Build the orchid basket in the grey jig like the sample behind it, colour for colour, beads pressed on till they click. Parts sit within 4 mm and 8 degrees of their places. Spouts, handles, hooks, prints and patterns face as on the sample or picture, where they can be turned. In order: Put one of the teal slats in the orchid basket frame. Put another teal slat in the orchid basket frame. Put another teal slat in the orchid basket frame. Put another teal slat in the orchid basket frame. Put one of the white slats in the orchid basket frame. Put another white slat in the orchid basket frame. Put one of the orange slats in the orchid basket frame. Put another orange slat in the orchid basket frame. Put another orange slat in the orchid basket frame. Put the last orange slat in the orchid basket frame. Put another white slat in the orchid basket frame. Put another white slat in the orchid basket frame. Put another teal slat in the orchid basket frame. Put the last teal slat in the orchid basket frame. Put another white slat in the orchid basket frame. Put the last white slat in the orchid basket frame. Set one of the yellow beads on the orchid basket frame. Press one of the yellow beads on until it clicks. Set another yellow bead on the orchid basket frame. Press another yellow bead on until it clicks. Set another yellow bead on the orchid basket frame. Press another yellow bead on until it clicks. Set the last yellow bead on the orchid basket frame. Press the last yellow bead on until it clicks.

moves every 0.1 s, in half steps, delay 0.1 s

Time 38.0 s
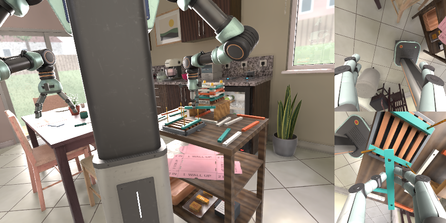C515 R530560497500600501533499594013t500484645i512515646m488514646e570490427 L372542446500600500597500524126t500575645i512426647m488426647e360493368

R398482522500544500500
R403484524499542501500
R417488521499536501500
R436492515500526500500
R456494511500518500500
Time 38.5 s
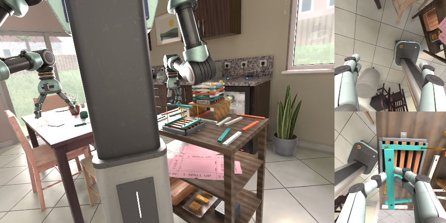C515 R505556503500600500566500575013t500484645i512515646m488514646e532511428 L372542446500600500597500524126t500575645i512426647m488426647e360493368

R480496505500510500500
R494498500
hold
hold
hold
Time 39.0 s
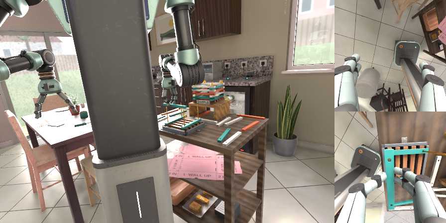C515 R500556504500600500571500571013t500484645i512515646m488514646e521512429 L372542446500600500597500524126t500575645i512426647m488426647e360493368

hold
R503500500
R504500499
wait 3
R501500499
R500504500499498499500
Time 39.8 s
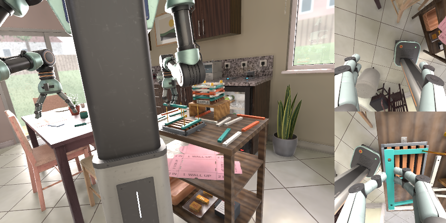C515 R501556504500600500570500571013t500484645i512515646m488514646e522512429 L372542446500600500597500524126t500575645i512426647m488426647e360493368

R499506499
R499506499499498499500
R501508499499498499500
R501508499
R500508497
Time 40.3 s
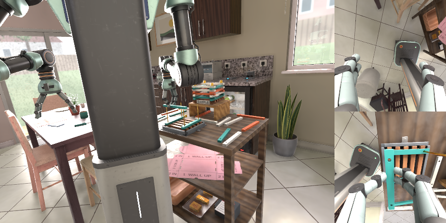C515 R500558504501600499569500572013t500484645i512515646m488514646e520512429 L372542446500600500597500524126t500575645i512426647m488426647e360493368

R500510497
R501508499
hold
hold
hold
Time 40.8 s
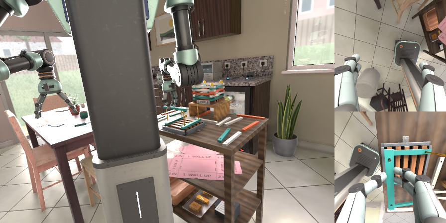C515 R500560504501600499569500572013t500484645i512515646m488514646e520512429 L372542446500600500597500524126t500575645i512426647m488426647e360493368

R501530499
R501562499
R500576497
R501578499
R501562499
